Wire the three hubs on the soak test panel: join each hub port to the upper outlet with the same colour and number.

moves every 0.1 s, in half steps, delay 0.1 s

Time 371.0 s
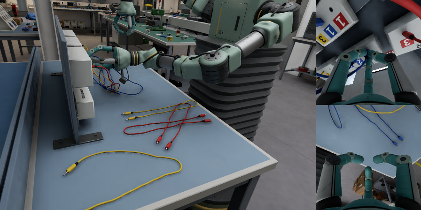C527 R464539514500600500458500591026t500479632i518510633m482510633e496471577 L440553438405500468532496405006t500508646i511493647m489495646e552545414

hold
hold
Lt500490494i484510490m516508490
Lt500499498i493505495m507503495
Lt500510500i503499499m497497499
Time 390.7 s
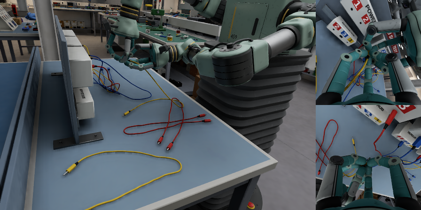C527 R469550427481598494458498591003t500486632i504503631m492505632e497477498 L476549428404515476485401496004t500510646i509495646m491494646e551532376

Rt500504498i499497499m504495496
Rt500501500i499500500m501500500
Rt500498500i501501500m499501500
Rt500497500i503501500m497501500 L504496502
Rt500496499i504501499m496502499
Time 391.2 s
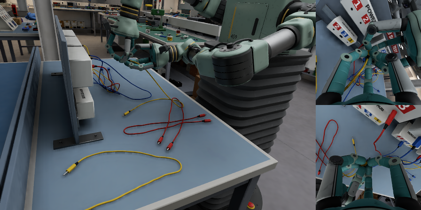C527 R469550427481598494458498591006t500484633i505504632m491506632e497477498 L476549428404515476485401496004t500510646i509495646m491494646e551532376

Rt500492500i511506500m492504500
Rt500495500i511506501m491505501
Rt500499500m491505501
Rt500501500m492503501
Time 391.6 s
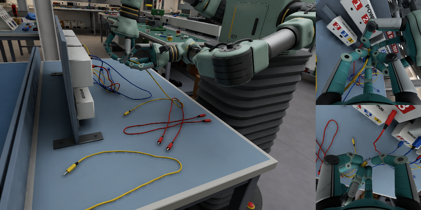C527 R469550427481598494458498591023t500478632i515509632m484510631e497477498 L477549428404515476485401496004t500510646i509495646m491494646e551532376

Ri502501500m494502501
Rm496500502
hold
R503496499
R498492499m499498501
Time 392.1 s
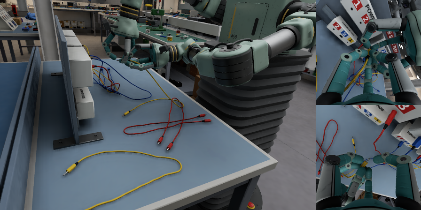C527 R469550427481598494458498591028t500479632i518511632m480513633e497477498 L477549428404516476485401496004t500510646i509495646m492494646e551532376

R494484499
R486474503m500497500
R484460517m502498500
R483446539m503499499
